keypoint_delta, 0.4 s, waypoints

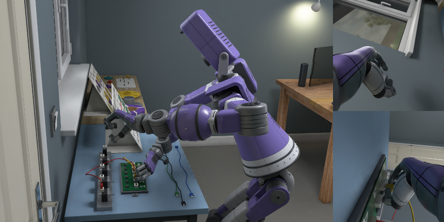R -119 811 1460, -82 51 -26, 23 -12 -97, 5, tips 18 32 107, 18 58 107, 6 45 62, -10 43 55. L -196 508 1227, -78 62 -2, 43 52 -74, 14, tips 17 -27 106, 17 -67 108, 6 -44 74, -10 -40 66. Base. Camera 843, 1 32 95, 100 -3 0

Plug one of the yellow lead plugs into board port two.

R500501500502502493500503503t505521488i504483489m500499501r500500500 L499500498503503499500498506t500500500i500501500m500500500r500500499 B500500500
